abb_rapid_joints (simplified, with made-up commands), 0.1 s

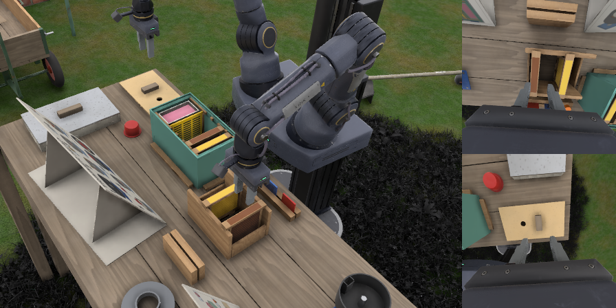R joints -15 11 -29 100 -15 67 -14, 408 -337 183, 0 0 -100, 11 -99 0, 45. L joints 5 18 -7 90 -19 69 1, 456 343 176, -1 0 -100, 11 -99 0, 34. Torso joints 502. Base. Camera 903 936 1049, -40 -59 -71, -85 52 4
T_ROB_R: MoveAbsJ [-14.7,11.1,-28.7,99.6,-15.4,66.9,-13.7], v10, fine, tool0;
T_ROB_R: g_MoveTo 44.5;
T_ROB_L: MoveAbsJ [4.8,18.2,-6.7,89.9,-18.7,69.4,1.4], v10, fine, tool0;
T_ROB_L: g_MoveTo 34.2;
Set_torso [501.6];
Set_base [0.0,0.0,0.0];

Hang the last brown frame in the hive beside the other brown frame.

T_ROB_L: MoveAbsJ [6.6,19.7,-7.3,90.2,-18.7,66.7,-0.3], v200, fine, tool0;
